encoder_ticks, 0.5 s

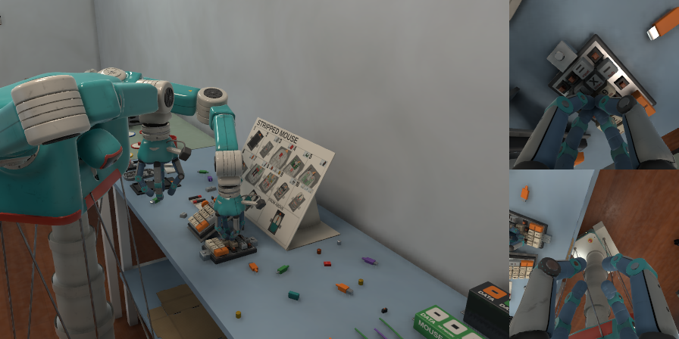R joints 105 66 -83 129 -71 81 69, 333 -184 262, 1 -1 -100, -97 -24 -1, 29, tips 0 -21 123, 22 0 123, 0 21 123, -21 0 123. L joints 82 21 -88 80 -96 73 23, 452 24 42, 1 0 -100, 61 -79 1, 4, tips 0 9 123, 8 0 122, 0 -9 123, -8 0 122. Torso joints 437. Base. Camera 660 -1132 702, -11 92 -37, 99 12 1
3239,2797,1101,3516,1243,2965,2830,29,0,-21,123,22,0,123,0,21,123,-21,0,123,2983,2290,1048,2958,961,2878,2313,4,0,9,123,8,0,122,0,-9,123,-8,0,122,437,0,0,2048

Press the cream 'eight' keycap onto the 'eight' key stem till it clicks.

3242,2798,1103,3518,1245,2966,2831,29,0,-21,123,21,0,123,0,22,123,-21,0,123,2994,2310,1056,2992,968,2884,2342,49,0,35,122,40,0,123,0,-36,122,-40,0,123,436,0,0,2048
